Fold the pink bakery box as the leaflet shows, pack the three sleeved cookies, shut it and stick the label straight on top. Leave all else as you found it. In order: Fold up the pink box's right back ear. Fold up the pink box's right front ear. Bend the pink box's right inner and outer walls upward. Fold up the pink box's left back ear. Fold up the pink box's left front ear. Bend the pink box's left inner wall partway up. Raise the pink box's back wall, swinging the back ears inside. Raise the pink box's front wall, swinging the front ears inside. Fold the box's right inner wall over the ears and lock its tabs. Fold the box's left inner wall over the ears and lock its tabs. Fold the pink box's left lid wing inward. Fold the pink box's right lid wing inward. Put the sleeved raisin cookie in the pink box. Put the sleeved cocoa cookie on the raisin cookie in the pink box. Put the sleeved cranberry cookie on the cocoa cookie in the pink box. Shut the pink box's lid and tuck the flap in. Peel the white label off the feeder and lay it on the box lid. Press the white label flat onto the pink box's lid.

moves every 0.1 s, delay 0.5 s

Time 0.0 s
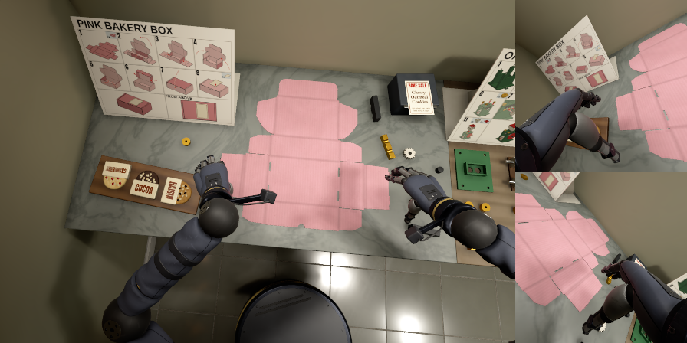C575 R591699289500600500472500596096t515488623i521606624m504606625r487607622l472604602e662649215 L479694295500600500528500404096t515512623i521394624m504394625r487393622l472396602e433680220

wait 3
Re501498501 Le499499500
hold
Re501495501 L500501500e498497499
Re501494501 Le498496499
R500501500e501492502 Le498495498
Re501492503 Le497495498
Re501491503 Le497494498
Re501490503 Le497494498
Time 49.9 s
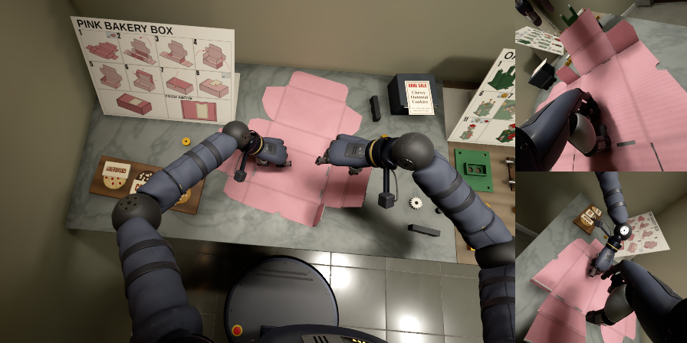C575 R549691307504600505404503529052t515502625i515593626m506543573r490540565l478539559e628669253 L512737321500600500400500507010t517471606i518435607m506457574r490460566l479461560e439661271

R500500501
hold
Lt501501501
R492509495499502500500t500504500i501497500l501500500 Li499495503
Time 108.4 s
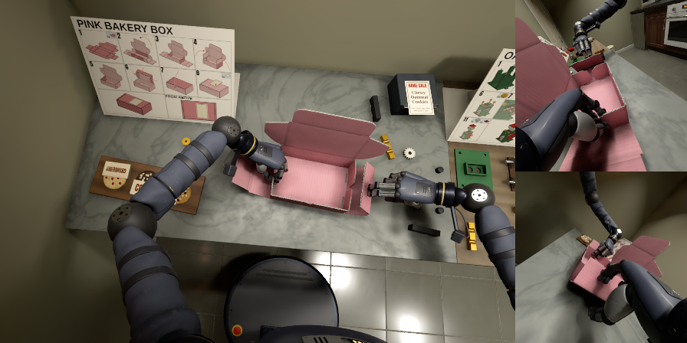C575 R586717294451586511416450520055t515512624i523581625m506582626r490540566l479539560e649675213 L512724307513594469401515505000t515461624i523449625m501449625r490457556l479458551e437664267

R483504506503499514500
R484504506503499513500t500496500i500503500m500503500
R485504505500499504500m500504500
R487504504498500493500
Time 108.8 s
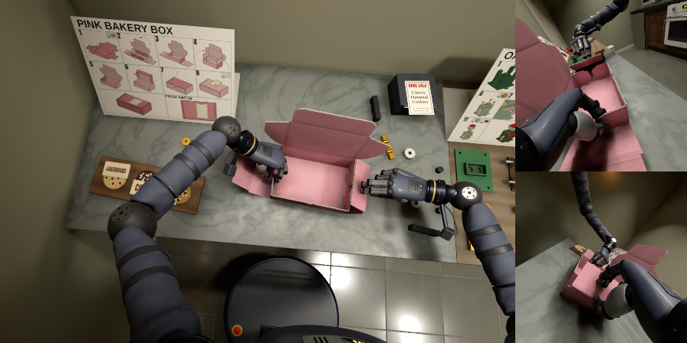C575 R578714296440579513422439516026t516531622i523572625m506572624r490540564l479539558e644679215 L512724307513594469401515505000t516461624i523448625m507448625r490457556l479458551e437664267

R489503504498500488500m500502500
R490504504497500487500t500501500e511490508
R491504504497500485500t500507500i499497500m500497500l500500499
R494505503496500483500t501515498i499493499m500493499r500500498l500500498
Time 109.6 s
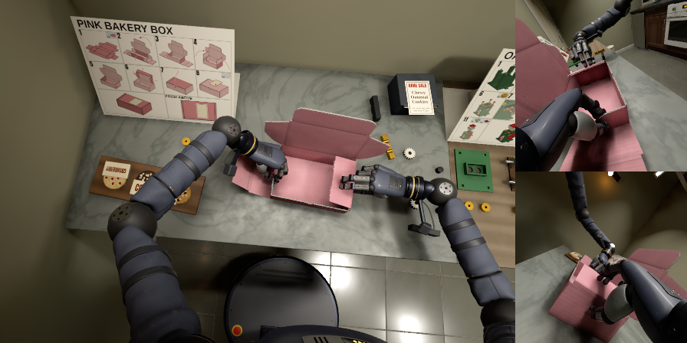C575 R566715299433573513428432514052t515514624i524581625m506581625r490540566l479539560e637684220 L512724307513594469401515505000t515461624i523448625m507448625r490457556l478458551e437664267

R496507502497500486500m500500501
R497508502497500487500
R500508501498500492500t500506499i500497500m500498500r499500501
R503508501499500498500m500497500l501500501
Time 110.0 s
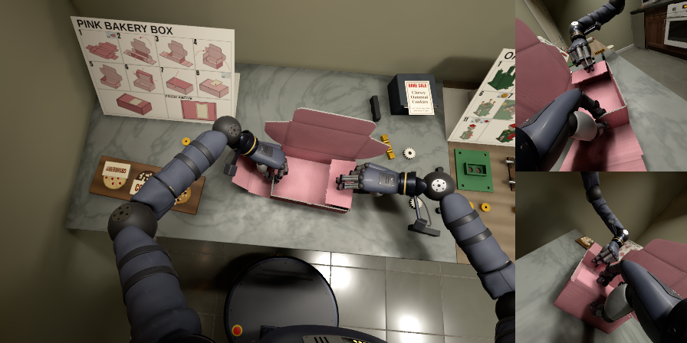C575 R565718299456589508412455517039t515521624i523574625m506576624r490540563l479539557e642678225 L513724307512594469401515505000t515461624i523449625m507448625r490457556l478458551e437664267

R505509500500500501500i500497500m500497500r500500501
R505508500i500496500m500497500
R504507501t500503500m500497500
R504505501499500499500t500503500i500497499m500497499
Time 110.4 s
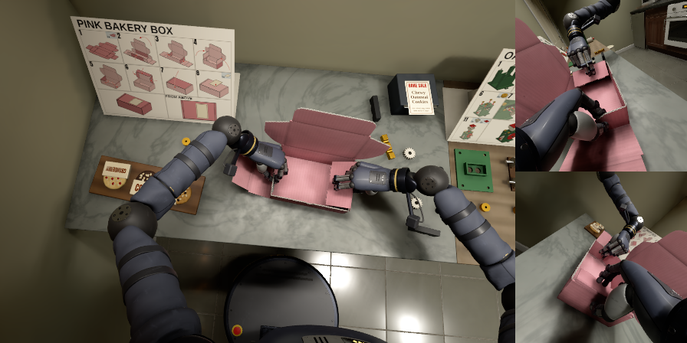C575 R564720300475597505405475519039t515521624i524575625m506576625r491541561l478539556e642675231 L512724307513594469401515505000t515461624i523449625m507448625r490457556l478458551e437664267

R503504501499500498500t500504500i500498500
R503504501499500497500i500497500m500497500 Lt499483493i499507497
hold
Rt500502500i500496500m500497500
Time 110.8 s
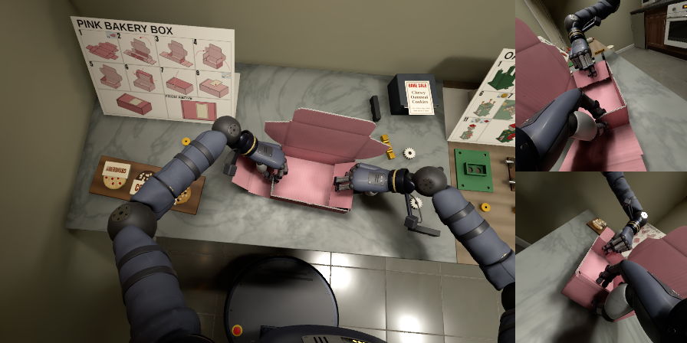C575 R566723299477597505405476519032t515526623i524572625m506573625r490541562l479539557e643675230 L512724307513594469401515505000t515461624i523449625m507448625r490457556l478458551e437664267

Rt500503499m500496499
Ri499496499
Ri499496499m500496499
hold
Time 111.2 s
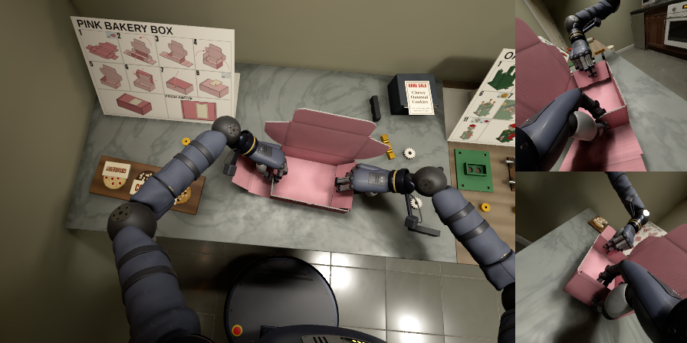C575 R566724299478598504404478519027t515529623i524571625m506571624r490541562l479539557e643675230 L512724307513594469401515505000t515461624i523448625m507448625r490457556l478458551e436664267

hold
R502503501499500499500
R502503501499500497500
R501504500499500496500
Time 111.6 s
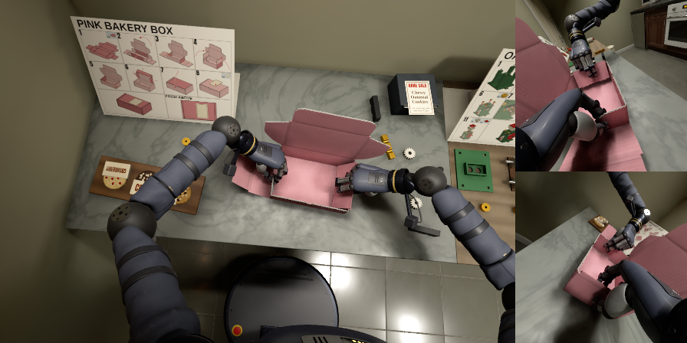C575 R566724299480598504404479519024t516531623i524570626m506570625r490541562l479539557e643675230 L512724307513594469401515505000t515461624i524448625m507448625r490457556l479458551e436664267

R501504500498501496500t500502500
R501504500498501496500
R500504500499500496500
R501504500499500498500
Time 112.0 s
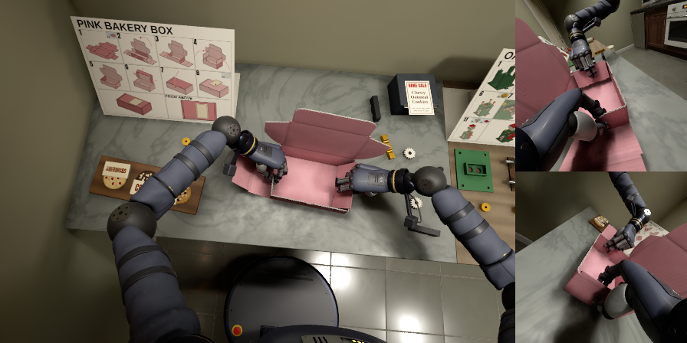C575 R566724299480598504404480519024t516531623i523569625m506569625r490541562l479539557e643674230 L512724307513594469401515505000t515461624i524448625m507448625r490457556l479458551e437664267

hold
hold
R501504500499500499500
R501505500
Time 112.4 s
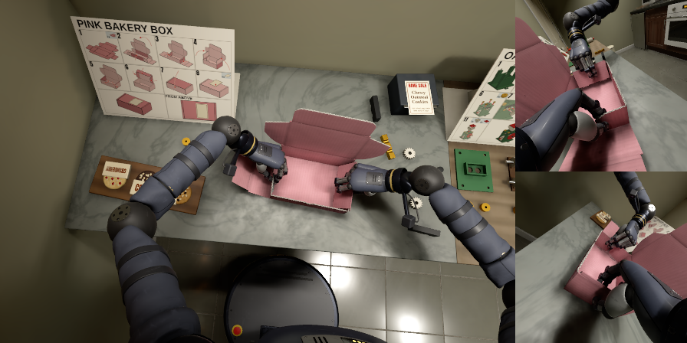C575 R567724299486599503403486520023t515532623i523569625m506569625r490541562l479539557e643674232 L512724307513594469401515505000t515461624i524448625m507448625r490457556l479458551e437664267

hold
R501506500499500499500
Ri500497500
R501506500498499499500
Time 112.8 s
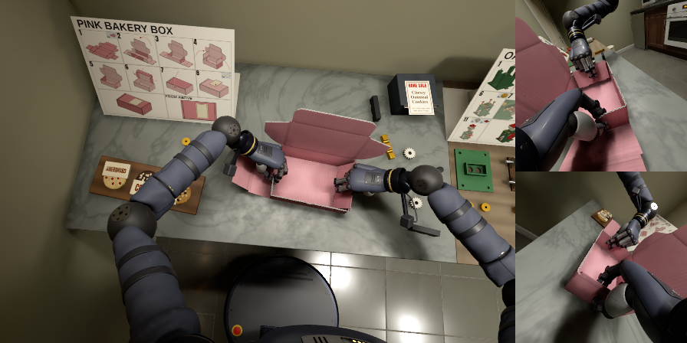C575 R566724299488599503403487520023t515531623i523569625m506569625r490541562l479539557e643674232 L512724307513594469401515505000t515461624i524448625m507448625r490457556l479458551e437664267

hold
R501506500499500499500
hold
hold
R501506500498500497500
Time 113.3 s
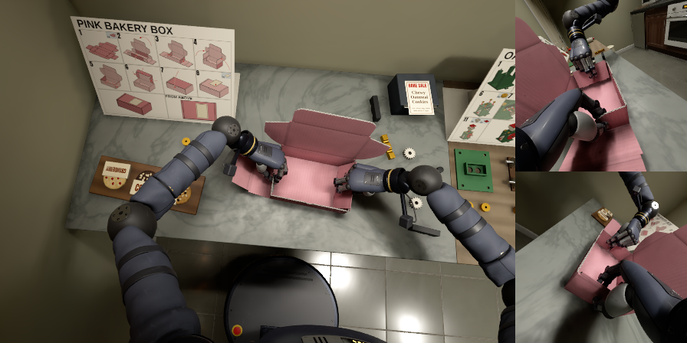C575 R566724299489599504403488521022t515531623i523568625m506568625r490541562l479539557e642674233 L512724307513594469401515505000t515461624i524448625m507448625r490457556l479458551e437664267

R500506500497500494500
R500506500497499493500
R499506500497499493500
R499506500497500492500m500499500
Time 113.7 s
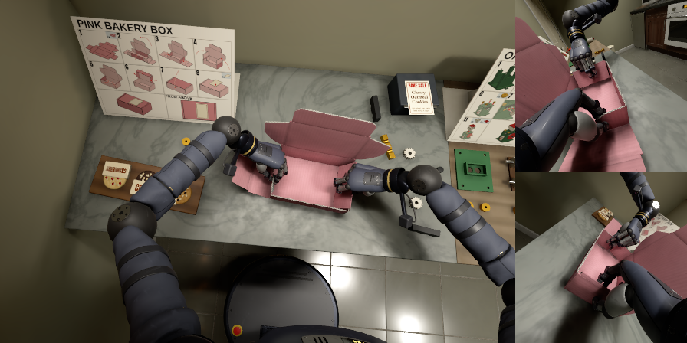C575 R566724299489599503403489520022t515531623i523568625m506568624r490541561l479539557e642674233 L512724307513594469401515505000t515461624i524448625m507448625r490457556l479458551e437664267

R500506501498500493500
R501505501498500495500t501503499
hold
hold
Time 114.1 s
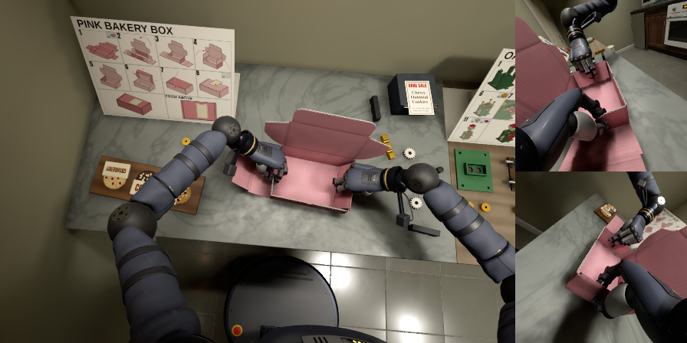C575 R566724299496600502402495520022t515532623i523568625m506568624r490541561l479539557e641673235 L512724307513594469401515505000t515461624i524448625m507448625r490457556l479458551e437664267

R502504500500499506500
R502503500502499512500t500501500i500499500
R503503500502500514500t500501500i500501500m500501500
R503502500502500515500t500499500i500502500m500502500e507503484
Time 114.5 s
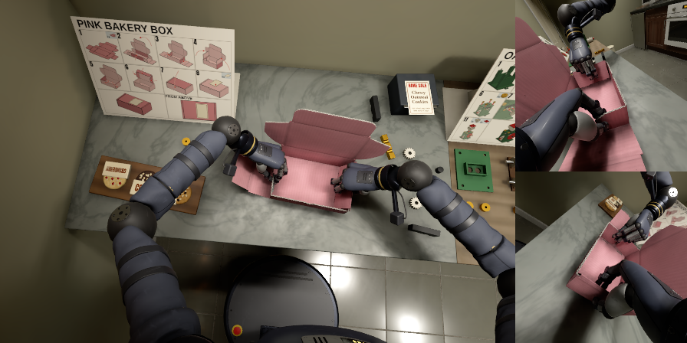C575 R566725299504600500402504521022t515531623i523568625m506568624r490541562l479539557e640672238 L512724307513594469401515505000t515461624i524448625m507448625r490457556l479458551e437664267

R503502500502500515500
R503502500502501514500t501504499i500495499m500498500r500499504l500500503
R502503501t503522493i499486496m499488496r500500502l500500501
R502504501t505537484i498478493m499481493r500500498l500500498
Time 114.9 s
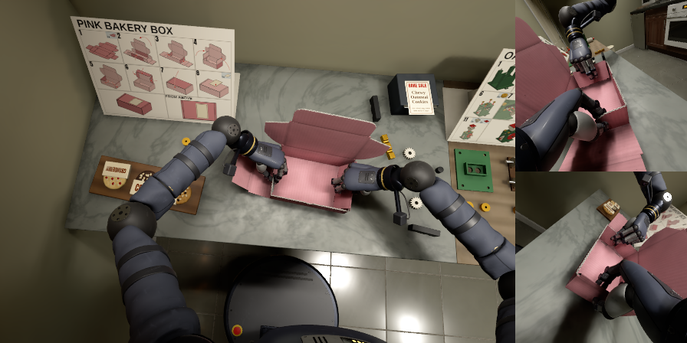C575 R566724299497600501402496520023t515530623i523568625m506568624r490541562l479539557e641673236 L512724307513594468401515505000t515461624i524448625m507448625r490457556l479458551e437664267

R501504501499500500500t506541480i497479493m499482492
R501504501499500499500t505539480m499485494r500500497
R500504501499500499500i497482494m499485494r500501497l501501498
R500504501499500499500i498481493m500484493l501501498
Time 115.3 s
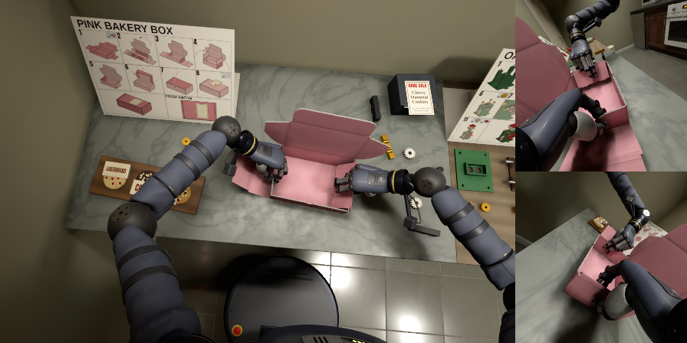C575 R566724299476597505405476520028t515528623i524570626m506570625r490541563l479539558e643675230 L512724307513594469401515505000t515461624i524448625m507448625r490457556l479458551e437664267

Rr500501498l500501498
R500503502499500499500r499501498l500500498
hold
Rt505534481r500500498l500501498
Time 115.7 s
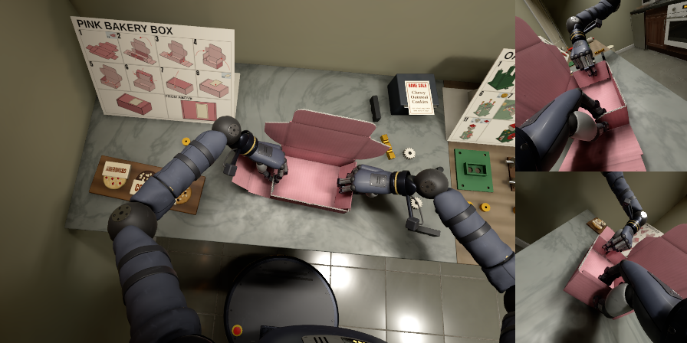C575 R567724299476597506405475519014t515535623i523563624m505563623r490542561l479539556e644675229 L512724307513594468401515505000t515461624i524448625m507448625r490457556l479458550e437664267

R499503501
hold
Rt504531484i498483493m499486493r500499499
R499505501499500499500t503525489i498487495m499489495
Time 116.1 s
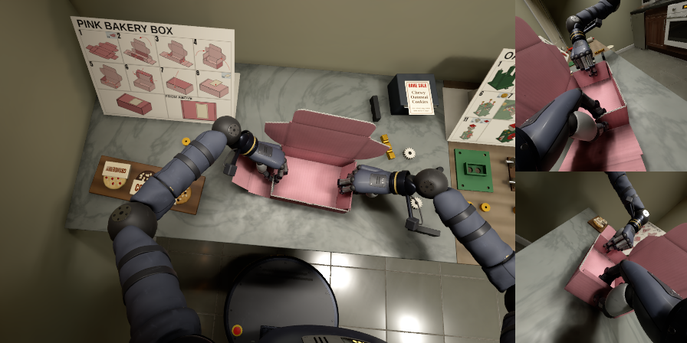C575 R567724299478597505404478519011t515537622i523563625m506563623r490544558l479541553e644674229 L512724307513594468401515505000t515461624i524448625m507448625r490457556l479458550e437664267

R499508501498500497500t502521491i498489496m499491496
R500511501498500496500t502518493i498491497m500493497
R500514501498500496500t502516494i499492497m500494498
R500516501497500495500t502515495i499493498m500495498
